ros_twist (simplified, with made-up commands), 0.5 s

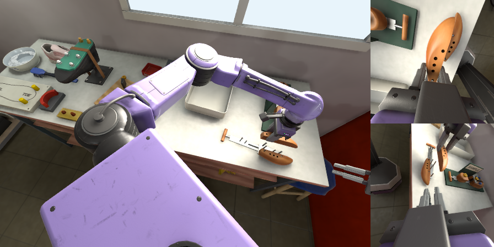R 584 -223 135, -14 81 -56, 70 48 53, 14. L 535 13 115, -1 1 -100, -84 -55 0, 32. Base. Head 48 61. Camera 94 48 700, 32 36 -88, 75 -66 0

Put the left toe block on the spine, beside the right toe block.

right_twist: {linear: {x: 0.000, y: 0.000, z: 0.000}, angular: {x: 0.00, y: 0.00, z: 0.00}}
right_gripper: {position: 0.014}
left_twist: {linear: {x: 0.016, y: -0.031, z: -0.030}, angular: {x: 0.00, y: 0.01, z: -0.25}}
left_gripper: {position: 0.000}
cmd_vel: {linear: {x: 0.000, y: 0.000}, angular: {z: 0.000}}
head: {pan: 0.00, tilt: 0.00}
